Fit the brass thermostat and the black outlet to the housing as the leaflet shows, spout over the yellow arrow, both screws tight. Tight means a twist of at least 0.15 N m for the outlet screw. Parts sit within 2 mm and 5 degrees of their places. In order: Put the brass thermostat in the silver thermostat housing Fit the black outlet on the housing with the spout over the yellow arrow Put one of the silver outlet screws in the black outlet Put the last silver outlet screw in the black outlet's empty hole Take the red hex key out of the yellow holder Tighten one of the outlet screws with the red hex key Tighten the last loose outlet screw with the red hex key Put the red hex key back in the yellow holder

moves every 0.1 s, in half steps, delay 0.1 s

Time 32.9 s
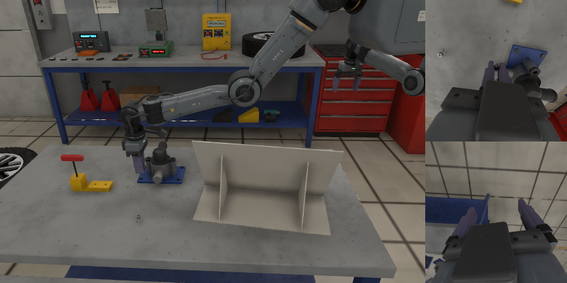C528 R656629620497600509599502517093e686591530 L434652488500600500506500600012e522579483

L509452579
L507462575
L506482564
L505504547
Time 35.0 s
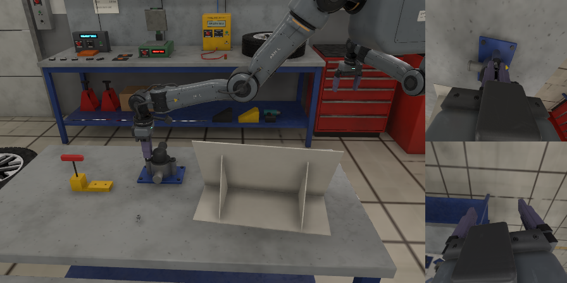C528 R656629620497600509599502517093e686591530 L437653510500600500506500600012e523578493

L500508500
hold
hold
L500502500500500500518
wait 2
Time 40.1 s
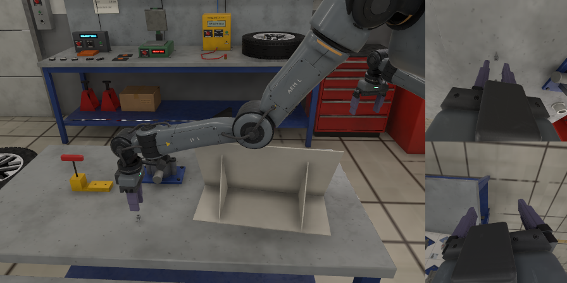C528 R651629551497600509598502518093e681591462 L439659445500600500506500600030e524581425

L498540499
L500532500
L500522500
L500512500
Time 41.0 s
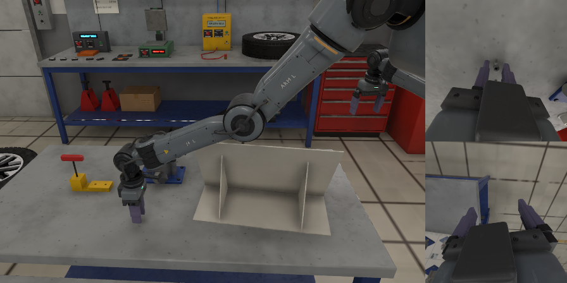C528 R651629551497600509598502518093e681591462 L439671445500600500506500600030e519578426

hold
hold
hold
hold
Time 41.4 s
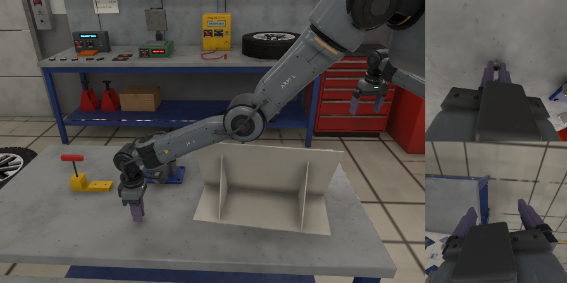C528 R651629551497600509598502518093e681591462 L439671445500600500506500600015e519578426

hold
L500496500
L500482500
L500466500
L500452500
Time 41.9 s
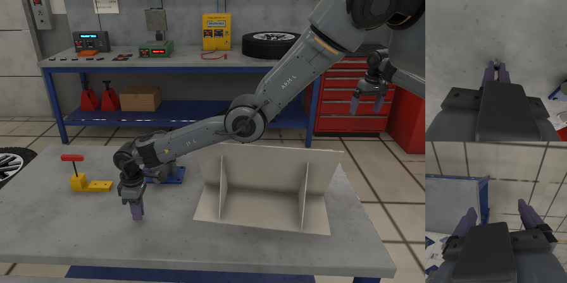C528 R651629551497600509598502518093e681591462 L439669445500600500506500600012e520579426

L500442500
L500432500
L500426500
L500428500
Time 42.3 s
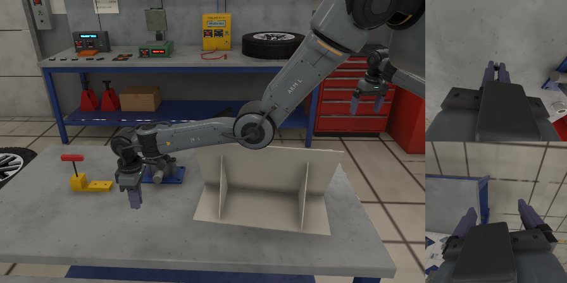C528 R651629551497600509598502518093e681591462 L439659445500600500506500600012e525582424

L500436500
L500446500
L500460500
L500478500
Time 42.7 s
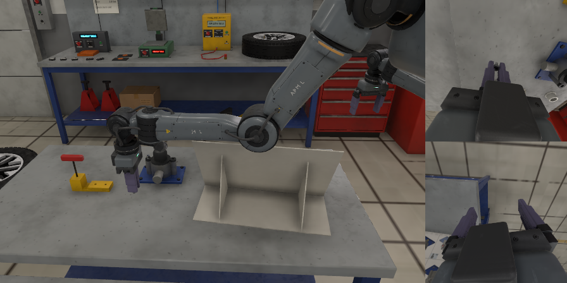C528 R651629551497600509598502518093e681591462 L439643445500600500506500600012e527584423

hold
hold
hold
B501500500
B506499500
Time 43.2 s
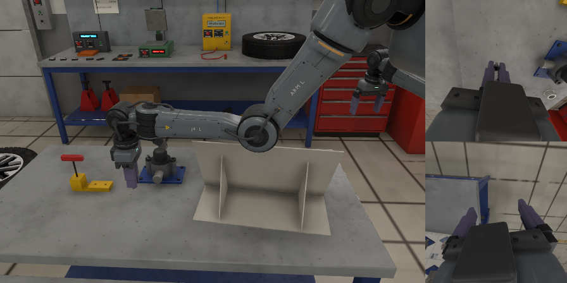C528 R651629551497600509598502518093e681591462 L439639445500600500506500600012e527584423

B515496500
B527493500
B537491500
B546489500
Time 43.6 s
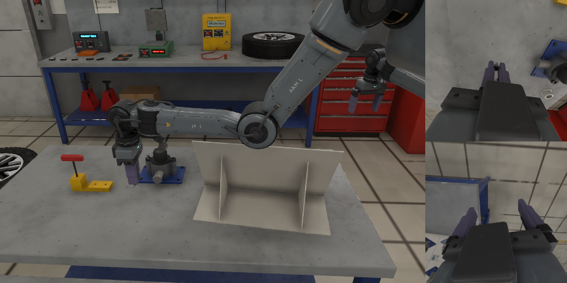C528 R651629555497600509598502518093e682591468 L439639449500600500506500600012e527584430

B553487500
B558486500
B561485500
B563485500
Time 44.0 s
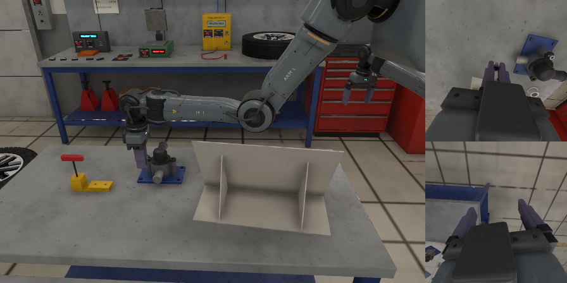C528 R653629581497600509598502518093e683591492 L441639475500600500506500600012e529584453

B563485500
B560485500
B556486500
L501500498 B550488500
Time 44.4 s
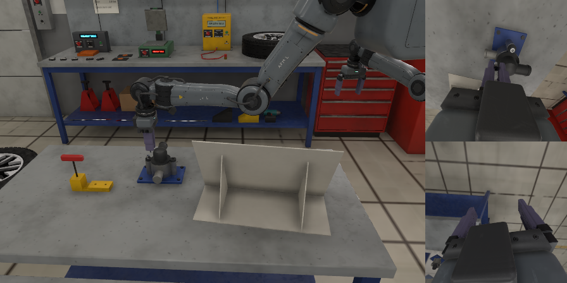C528 R654629610497600509598502518093e685591520 L442639504500600500506500600012e530584482

B541490500
B532492500
B522494500
B512497500
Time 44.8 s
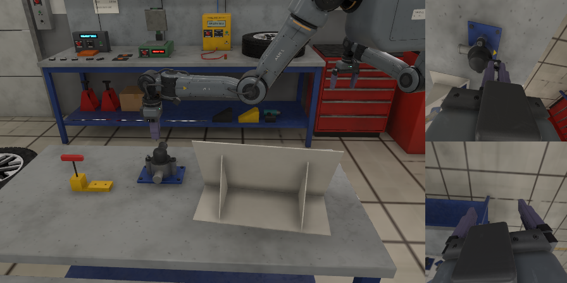C528 R655628629497600509598502518093e686591540 L444639523500600500506500600012e532584501

hold
hold
hold
hold
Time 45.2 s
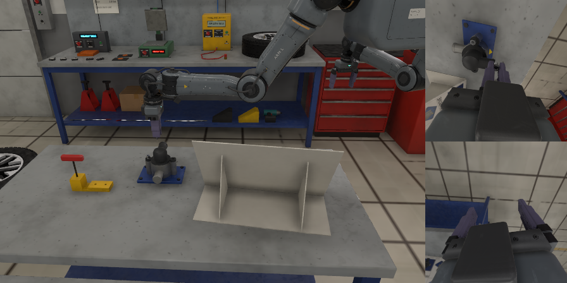C528 R656629632497600509598502518093e686591543 L444639526500600500506500600012e532584504

hold
hold
hold
L519492480
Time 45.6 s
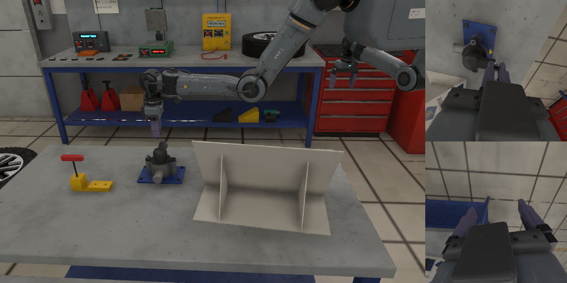C528 R656629632497600509598502518093e686591543 L444639526500600500506500600012e532584504

L539486459
L557494441
L562504435
L551524445
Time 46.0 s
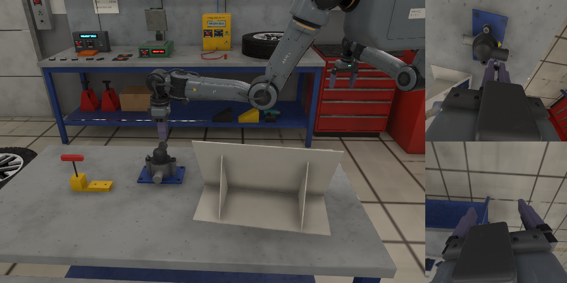C528 R656629632497600509598502518093e686591543 L453637516500600500506500600012e540588500

L536544460
L519550480
L508546493
L501528498
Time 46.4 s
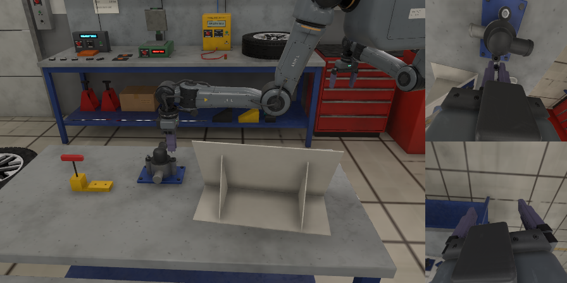C528 R656629632497600509598502518093e686591543 L460647509500600500506500600012e549592497

hold
hold
hold
L500502500
L498506499
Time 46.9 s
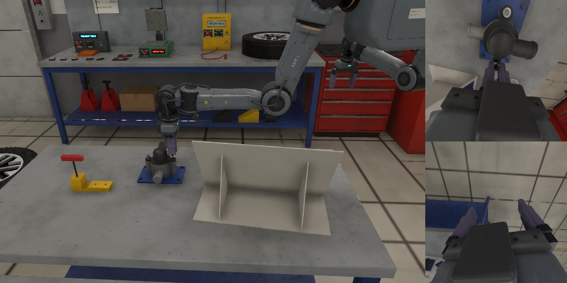C528 R656629632497600509598502518093e686591543 L460649509500600500506500600012e550592497

L497510501
L497510501
L500510500
L500510500
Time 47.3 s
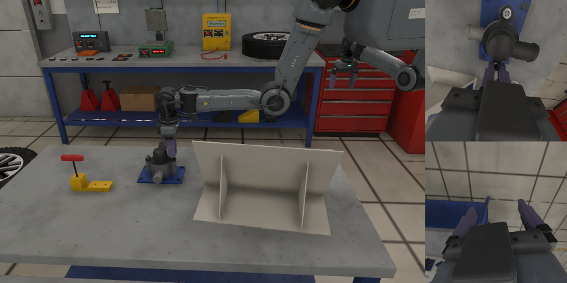C528 R656629632497600509598502518093e686591543 L460651509500600500506500600012e549592497

L500512500
L500510500
L500510500
L500510500
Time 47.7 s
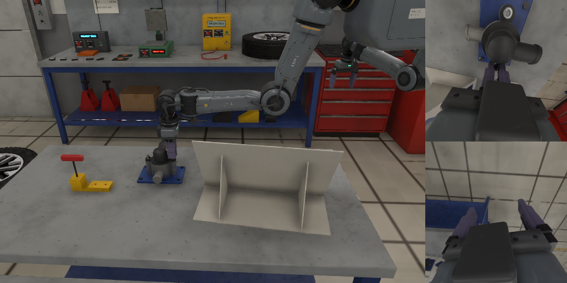C528 R656629632497600509598502518093e686591543 L460653509500600500506500600012e549592497

L500508500
hold
hold
L500500500
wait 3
L500500500500500500532
L498502499
hold
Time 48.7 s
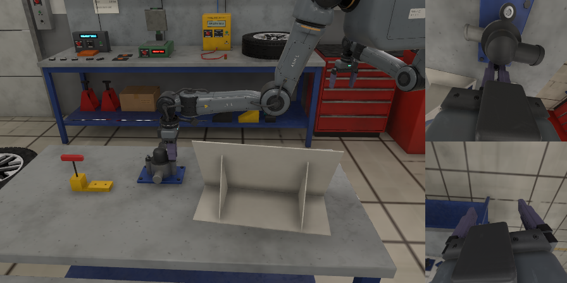C528 R656629632497600509598502518093e686591543 L460654509500600500506500600012e549592497

L498504499502500501500
hold
hold
hold
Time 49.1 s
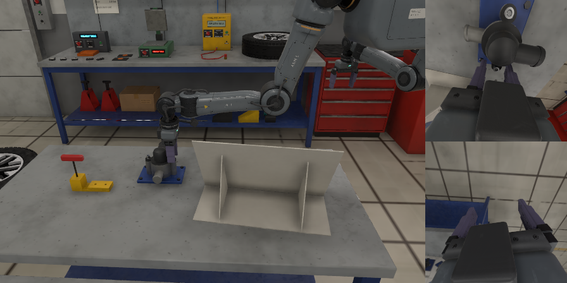C528 R656629632497600509598502518093e686591543 L460655509500600501506499600044e549592497

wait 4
L500498500
L497490501
L496472500499500502500
L482456495499500506500
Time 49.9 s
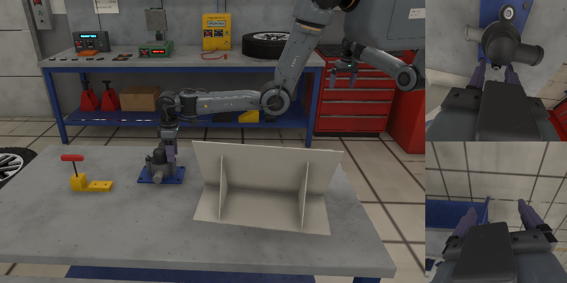C528 R656629632497600509598502518093e686591543 L460654509500600501506499600044e549592497

L456454489501500512500
L429458482502500519500
L408462478502500528500
L396468470502500532500
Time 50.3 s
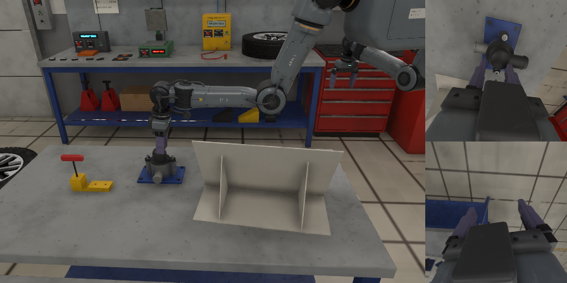C528 R656629632497600509598502518093e686591543 L448643506488599501507500600044e546591497

L393470472502500537500
L391472476502498539500
L390474473504500540500
L390476473504500540500
